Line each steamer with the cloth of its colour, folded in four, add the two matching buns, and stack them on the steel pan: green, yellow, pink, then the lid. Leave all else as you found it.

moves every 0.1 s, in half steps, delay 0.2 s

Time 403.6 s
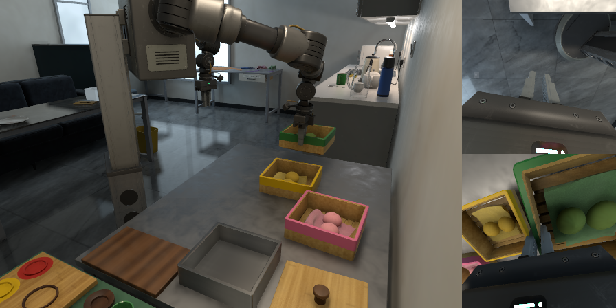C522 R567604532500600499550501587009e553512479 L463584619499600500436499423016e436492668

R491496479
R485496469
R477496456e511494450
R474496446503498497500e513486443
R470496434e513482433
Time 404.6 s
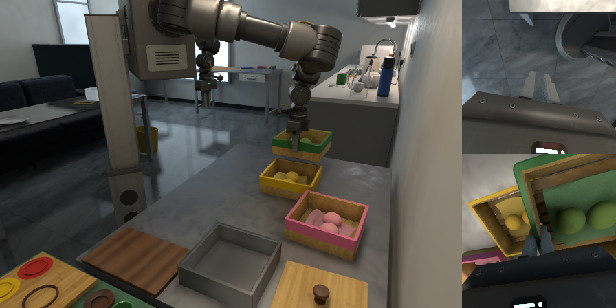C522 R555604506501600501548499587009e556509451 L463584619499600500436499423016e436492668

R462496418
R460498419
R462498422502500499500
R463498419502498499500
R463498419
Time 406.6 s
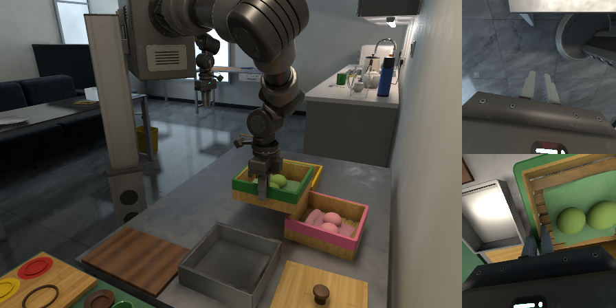C522 R517604421501600501545499589009e509492374 L463584619500600500436499423016e436492668

R490498475
R494496487
R496496495503498500500
hold
R501496502503500497500
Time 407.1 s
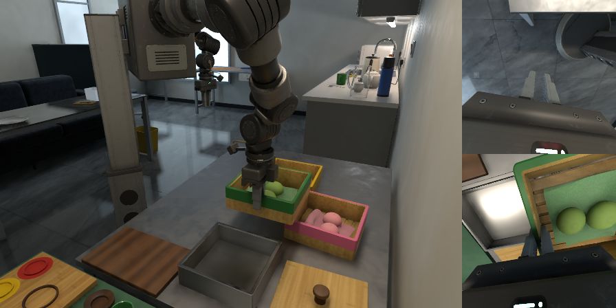C522 R515604414500600501544499590009e504489372 L463584619499600500436499423016e436492668

hold
hold
hold
hold
hold
R500496503
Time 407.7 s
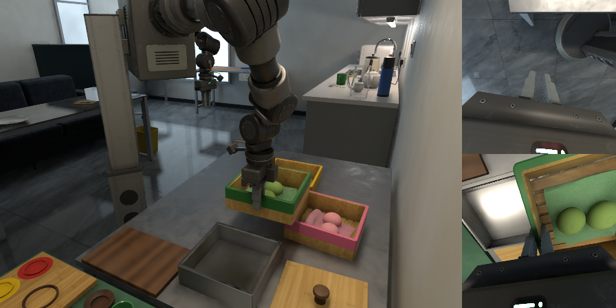C522 R515604414501600501544499590009e504488371 L463584619499600500436499423016e436492668

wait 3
R497496500
R495496494
R490498485
R485498479
R479498471
R474496462
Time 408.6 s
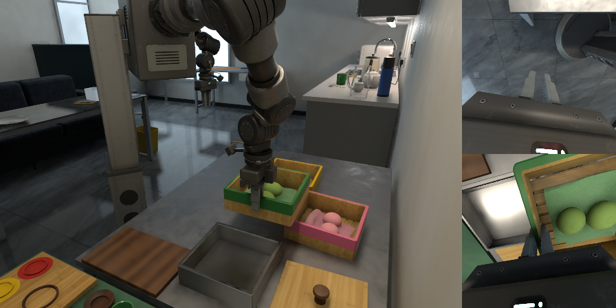C522 R513604412501600501544498590009e502487370 L463584619499600500436499423016e436492668

R471498454
R467500447
R466500445e467478491
R465500444e464480491
R466502445e468482492
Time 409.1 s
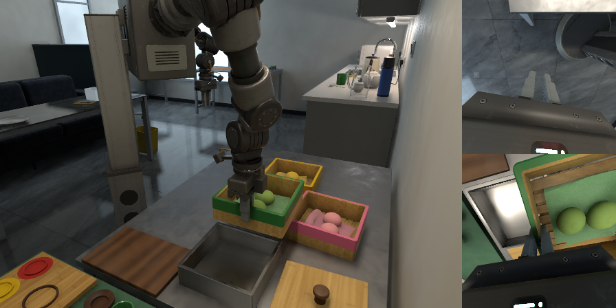C522 R504605397501600501544498590009e494480368 L463584619499600500436499423016e436492668

R463502445e476484496
R464502447500500500500e479486496
R466504445e479492496
R467506447e492492499
R464506447e504492502
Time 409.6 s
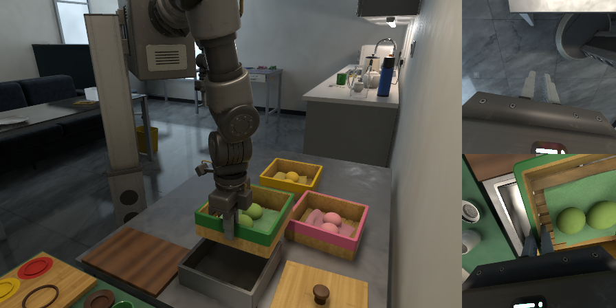C522 R496607384500600501544499590009e488477366 L463584619500600500436499423016e436492668

R468508451e517498505
R474512459e519508505
R483514473e519514505
R490512485e519516505
R495510494
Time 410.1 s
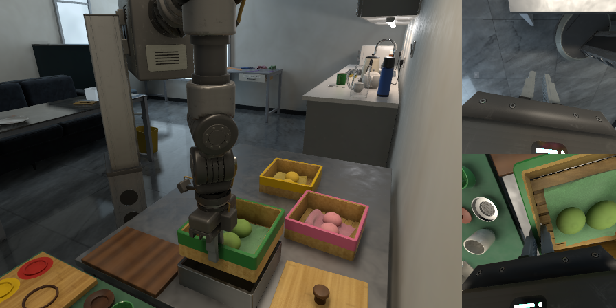C522 R489611371500600501544499590009e492478367 L463584619500600500436499423016e436492668

R497508500
hold
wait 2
R500498503
R500500503
R500502500e508506504
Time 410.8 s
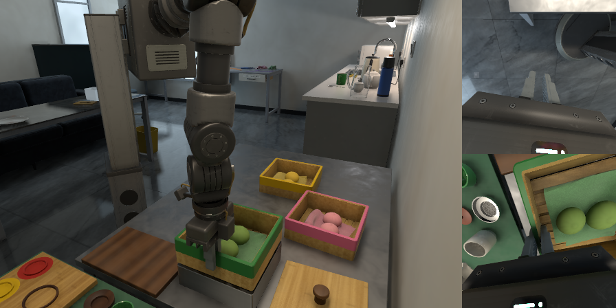C522 R488613371500600500544499590009e495480368 L463584619499600500436499423016e436492668

R500504500e514506504
R498504501
R501502502
R500504503
R500502503
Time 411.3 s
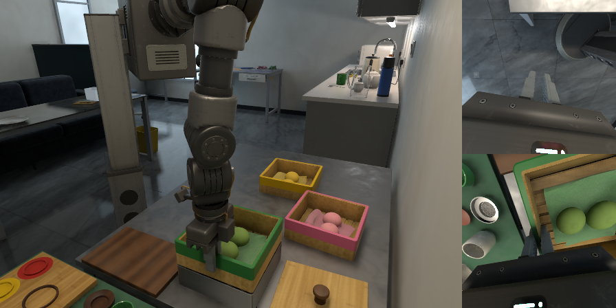C522 R488614371500600501544499590009e497482369 L463584619499600500436499423016e436492668

R500502500
R500504500
R500498500
hold
hold
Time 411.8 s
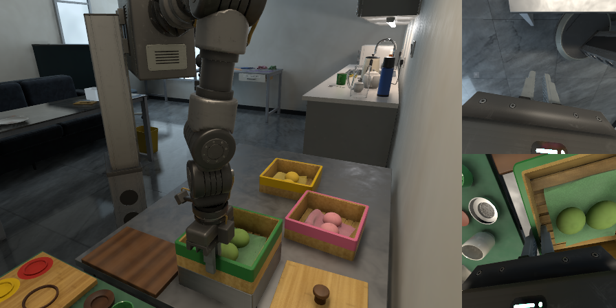C522 R488615371500600500544499590009e498483369 L463584619500600500436499423016e436492668

hold
hold
hold
hold
R501498502504502499500
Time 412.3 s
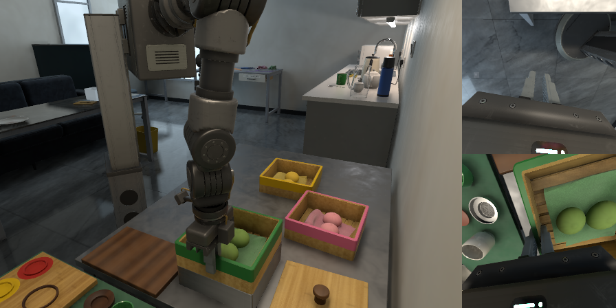C522 R488615371500600500544500590009e497483369 L463584619499600500436499423016e436492668

R501500502
R501502502
R501504502
R501506502
R500498500
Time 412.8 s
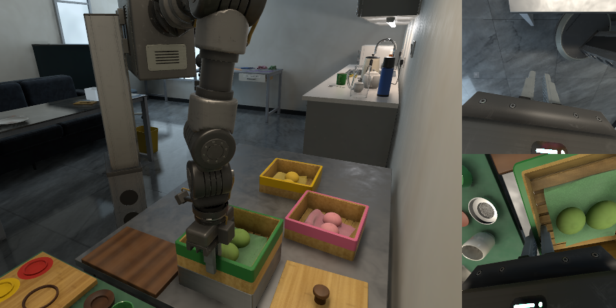C522 R488615371501600501545499589009e498483369 L463584619500600500436499423016e436491668

hold
hold
R498498501502500499500
hold
hold
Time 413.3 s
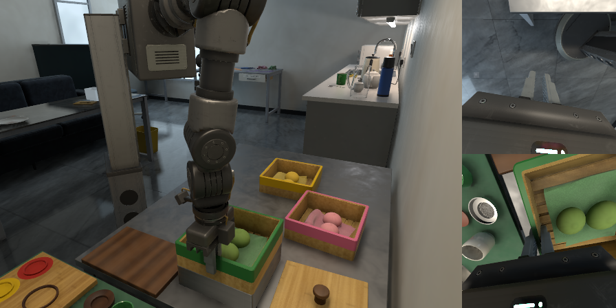C522 R488615371500600501545499589009e497483369 L463584619499600500436499423016e436492668

R501500502500500500519
hold
hold
hold
hold
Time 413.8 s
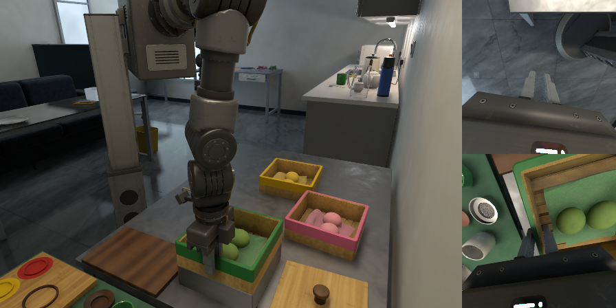C522 R488615371500600501545499589028e498483369 L463584619500600500436499423016e436491668

hold
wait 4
R500486500
R499470498e490466498
R499448498e486446499
R501434507e476430499
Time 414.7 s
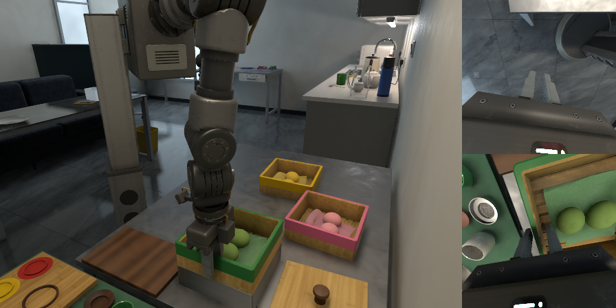C522 R488613371500600501545499589028e496480368 L463584619499600500436499423016e436491668

R515436534e472434500
R532446564e481450502
R547470583498500501500e496480501
R555490589
R559500591
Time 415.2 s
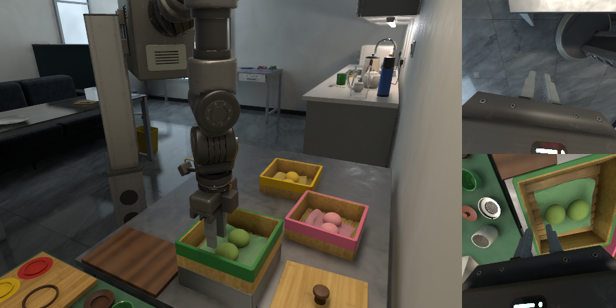C522 R492598380500600500545499589028e492466369 L463584619500600500436499423016e436491668

R559502591
R559502591
R560502593
R560504593
R559506591
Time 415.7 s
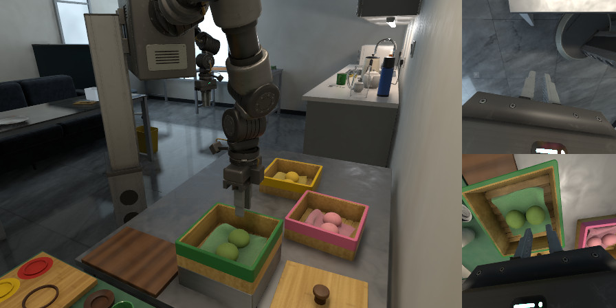C522 R508598404500600500545500589028e500478370 L463584619499600500436499423016e436491668

R558506590
R555508592
R549514592500498500500
R543520594
R536522589e570566567
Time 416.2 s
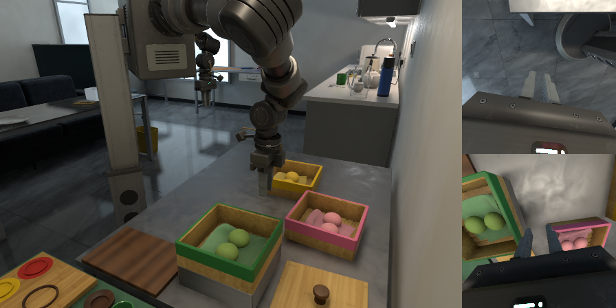C522 R523600429500600500545500589028e515499379 L463584619499600500436499423016e436491668

R529522577499498498500
R522516552
R511510532
R504504515
hold
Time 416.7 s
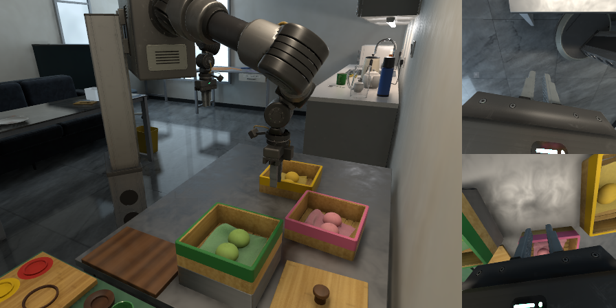C522 R531605448500600500544500590028e528512393 L463584619499600500436499423016e436491668

hold
hold
R502500506500500500497
R505500516
R511500530
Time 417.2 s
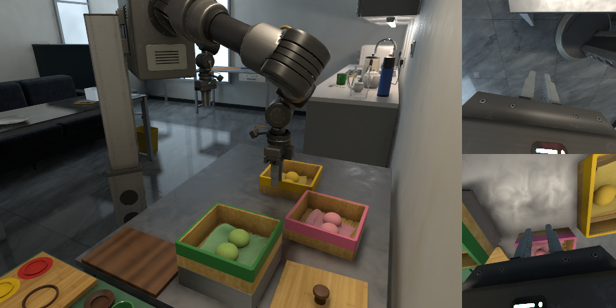C522 R531605449501600500544500590028e528513394 L463584619500600500436499423016e436492668

R516502541
R523504556e540514552
R526506564500500503500e550504565
R527510565e548502569
R525512562500502500500e541502567
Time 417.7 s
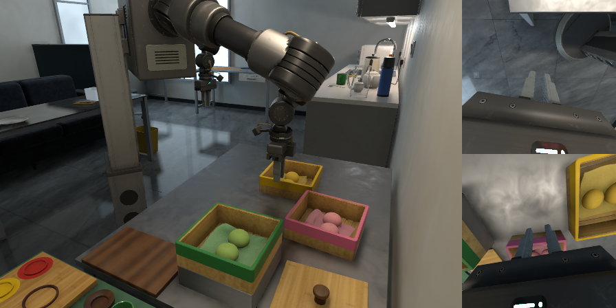C522 R535606460500600500543500590025e537516405 L463584619500600500436499423016e436492668

R523516556e536500561
R521520548
R518534542
R518548535
R510558522
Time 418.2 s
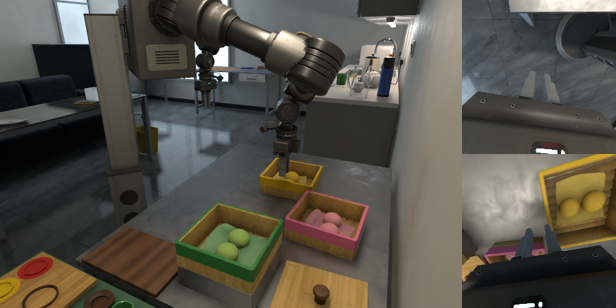C522 R542612476500600500544500590025e545519420 L463584619500600500436499423016e436491668

R505558509
R501552502
R500542500
R499528498
R500516500
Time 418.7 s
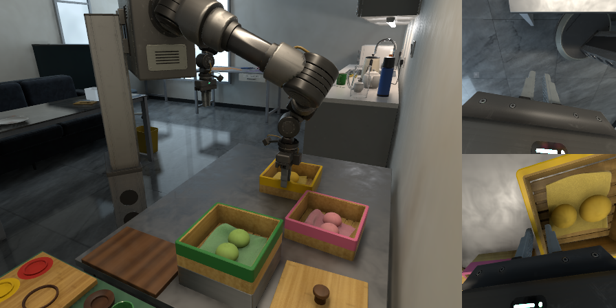C522 R544625479499600500544500590025e543527426 L463584619500600500436499423016e436491668

R500508500
hold
hold
hold
R500500500500500500475
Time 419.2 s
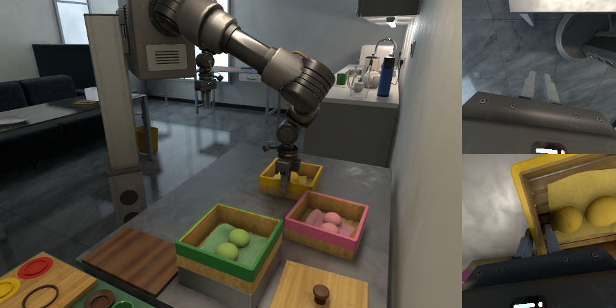C522 R544628479500600500544500590025e543528426 L463584619500600500436499423016e436492668

hold
hold
hold
hold
hold
hold
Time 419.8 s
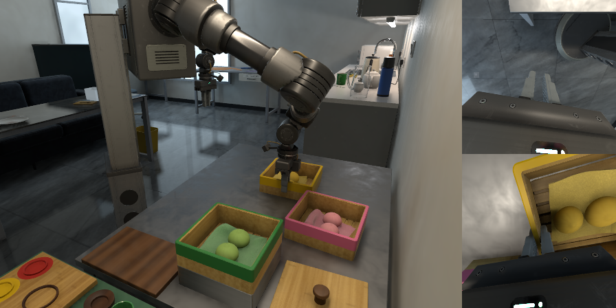C522 R544628479500600500544500590009e542528426 L463584619500600500436499423016e436492668

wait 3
R500494500
R500488500
R498478501
R500466503
R501452502
R500442500504500499500
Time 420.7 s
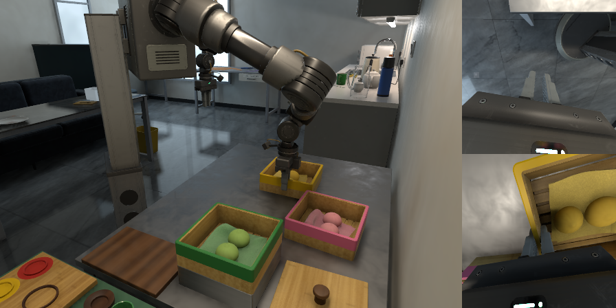C522 R543625479499600499544501590009e543526426 L463584619499600500436499423016e436491668

R497432497
R497426493
R493428488e512448480
R488436479e512440477
R482448465e502444465
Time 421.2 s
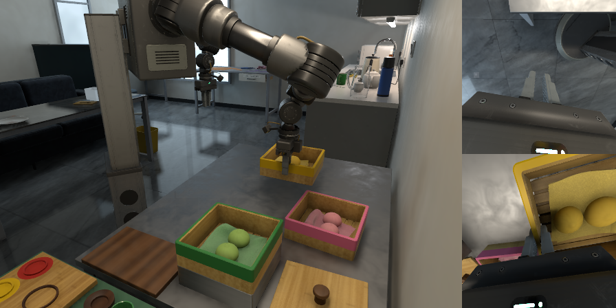C522 R543606477500600500544500590009e546516421 L463584619499600500436499423016e436491668

R474460452e488458450
R468468438
R463472429
R463478427
R463482427
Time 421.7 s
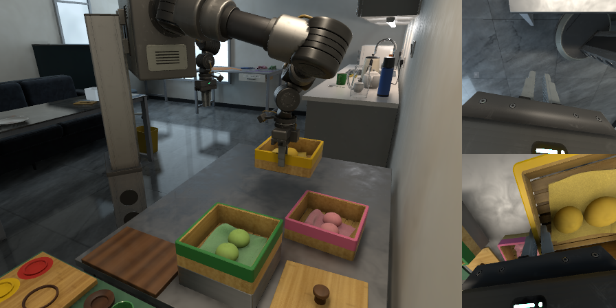C522 R536597464499600500544500590009e543506408 L463584619499600500436499423016e436492668

R466484430
R468486433
R470488434502502499500
R470488432
R470488432
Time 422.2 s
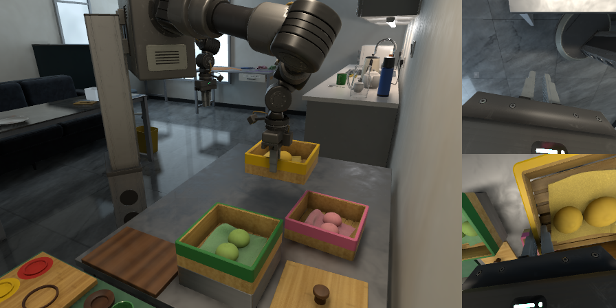C522 R527594445499600500544501590009e529500389 L463584619499600500436499423016e436492668

R470490432
R473490432503502497500
R473492432
R475492438
R478494448
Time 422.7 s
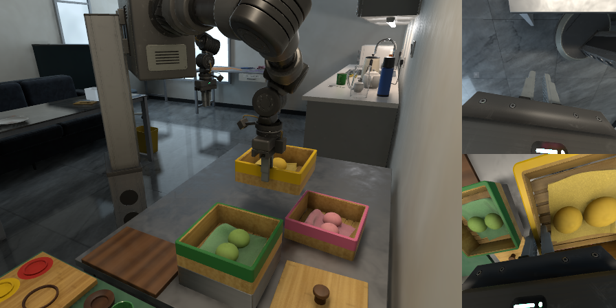C522 R520592426500600500545500589009e510490374 L463584619499600500436499423016e436492668

R484496459
R488496466
R492496478
R496496488
R496496495
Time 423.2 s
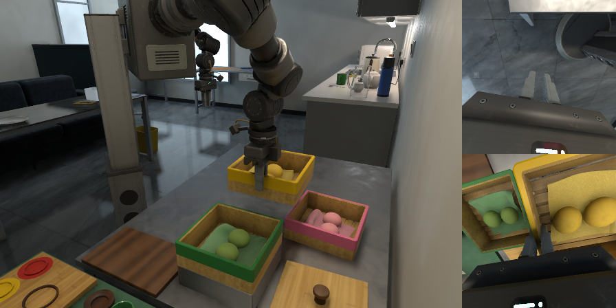C522 R516591415500600500545500589009e499483369 L463584619499600500436499423016e436492668

hold
hold
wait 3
R501496504
hold
hold
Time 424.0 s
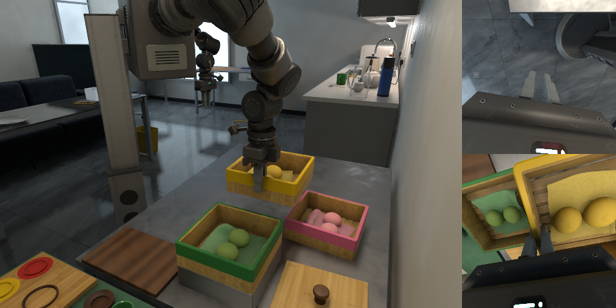C522 R515591414500600500545500589009e498483369 L463584619499600500436499423016e436492668

hold
R497498497
R495498494
R489496486
R484496480
R479496471
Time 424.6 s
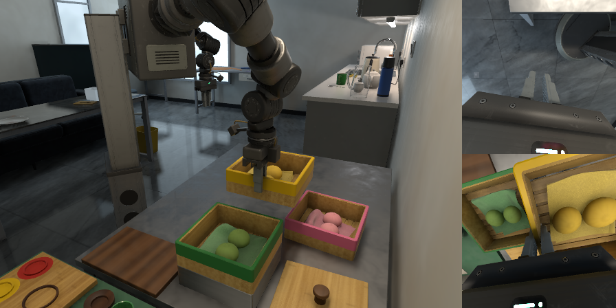C522 R514591413500600500545500589009e497482368 L463584619499600500436499423016e436492668

R474496462
R469496456504500499500
R465498451
R464498447e448474493
R466498448e449476495
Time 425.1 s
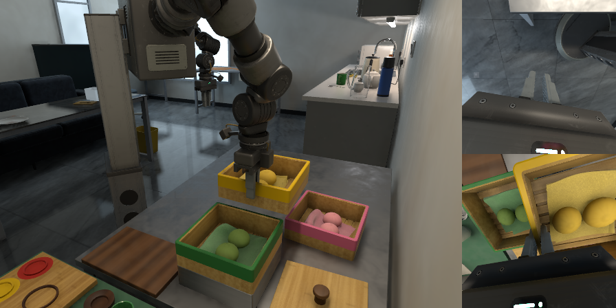C522 R508591404500600501545499589009e486475366 L463584619499600500436499423016e436492668

R466498445e448478496
R463498445e449478498
R464498447e456480500
R464498447e460484502
R466500445503500497500e463486502
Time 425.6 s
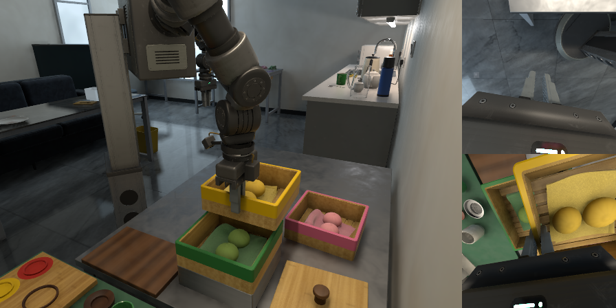C522 R499592389500600501545499589009e474469365 L463584619499600500436499423016e436491668

R466502445e466490502
R468504451e473492501
R473506460e480498501
R482508471e486504499
R489508483e492508499
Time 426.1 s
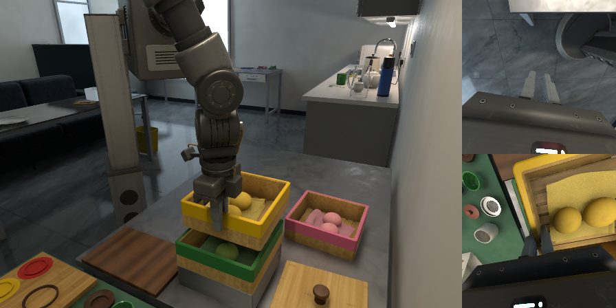C522 R490594374500600502545498589009e467466365 L463584619500600500436499423016e436492668

R495508494e500510500
R499508498e504508499
R500502500502500499500e500506500
Re497502500
hold
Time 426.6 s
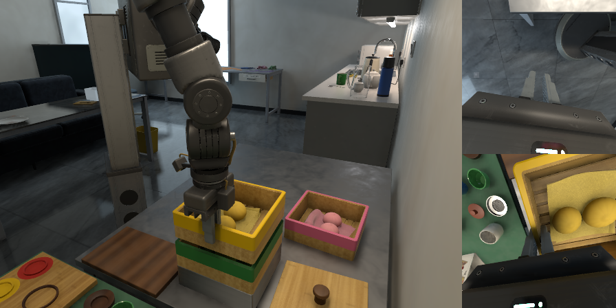C522 R488596371500600502545499589009e467468364 L463584619499600500436499423016e436491668

hold
R500498503
R500498503
R498500501
R498502501
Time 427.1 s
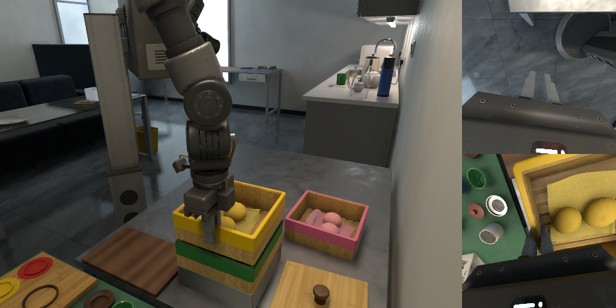C522 R488597371500600501545499589009e467468364 L463584619499600500436499423016e436491668

R498504501
R501504502
R501502502
R500502503502498499500
R498502501
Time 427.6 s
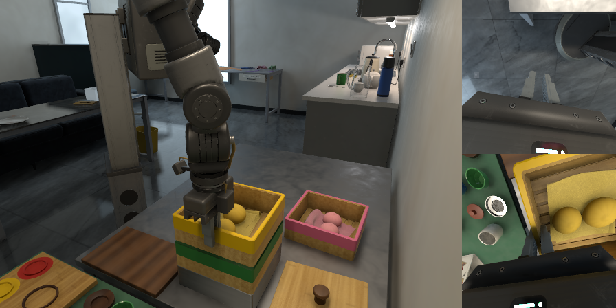C522 R488598371500600501545499589009e468469364 L463584619499600500436499423016e436491668

R498502501
R498502501
R501502502
R501504502
R500498500
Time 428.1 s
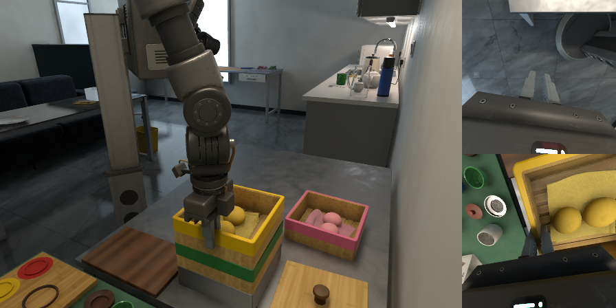C522 R488599371500600501544499590009e468470364 L463584619500600500436499423016e436491668

hold
hold
hold
hold
hold
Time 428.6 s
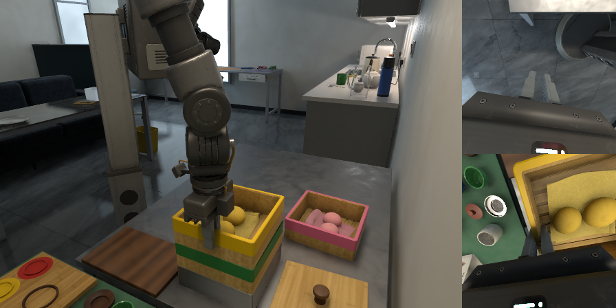C522 R488599371500600501544499590009e468470364 L463584619499600500436499423016e436491668

R500498500
hold
hold
hold
R500500500500500500519
hold
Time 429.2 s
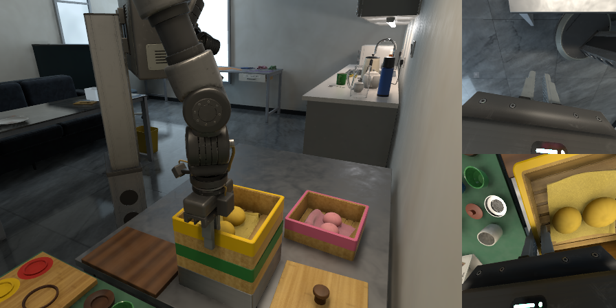C522 R488599371500600501544499590009e468470364 L463584619499600500436499423016e436491668

hold
hold
hold
hold
R500488503
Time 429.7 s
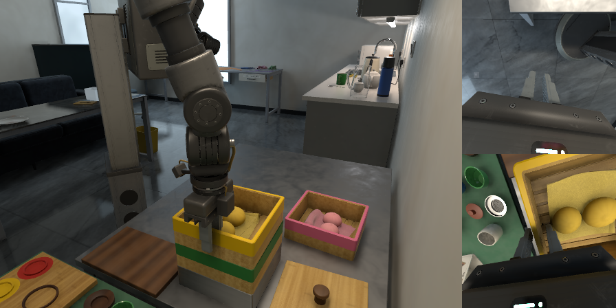C522 R488599371500600501544499590028e468470364 L463584619500600500436499423016e436491668

R501476504
R500460503
R503446503
R519438510
R539442522498502501500
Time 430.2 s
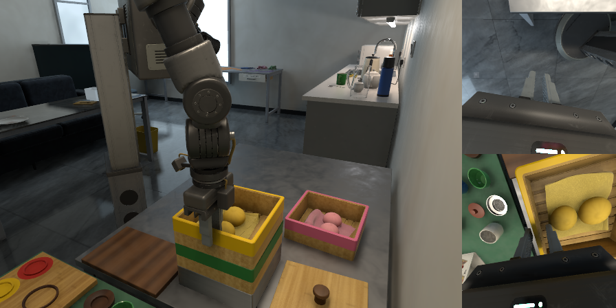C522 R488593371500600501544499590028e465463365 L463584619499600500436499423016e436491668

R563462536e523490502
R580484548498502501500
R588498555500502500500
R588500555500502500500
R587502556500502500500
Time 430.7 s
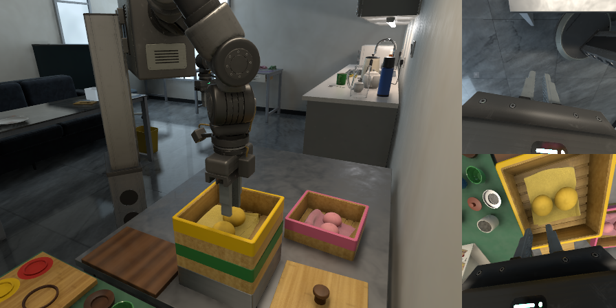C522 R502582380500600500546500589028e473462366 L463584619500600500436499423016e436491668

R588502557500502500500
R589502559500502500500
R588502557500502500500
R585504554500504500500
R584506553
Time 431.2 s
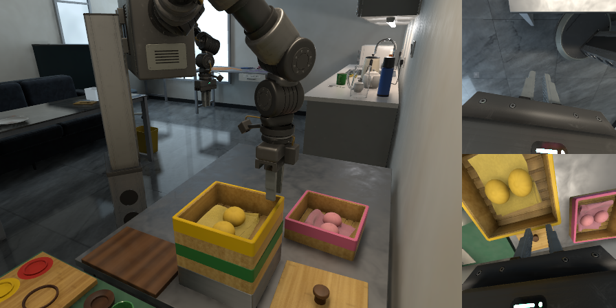C522 R526583395500600500547500588028e492473367 L463584619500600500436499423016e436491668

R582512547500502500500
R582520544499504498500
R577544541499504498500
R569566537500504500500
R542580523
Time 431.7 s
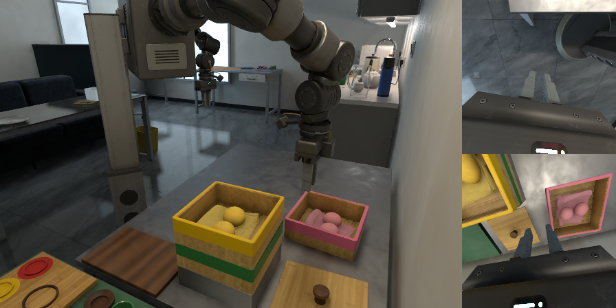C522 R548587408500600500550500586028e510488375 L463584619500600500436499423016e436491668

R516582507
R502576499e520528518
R497566497
R499544498
R497530500499500498500
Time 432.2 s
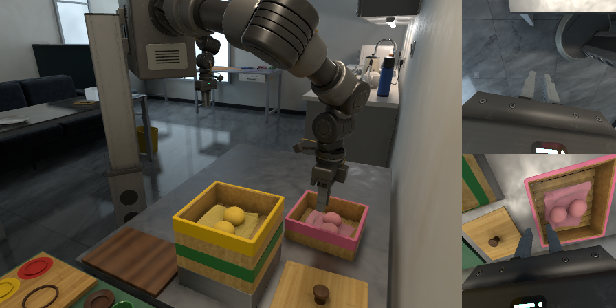C522 R556607412499600500552500586028e520500382 L463584619499600500436499423016e436491668

R499514498
hold
hold
hold
R500504500500500500496
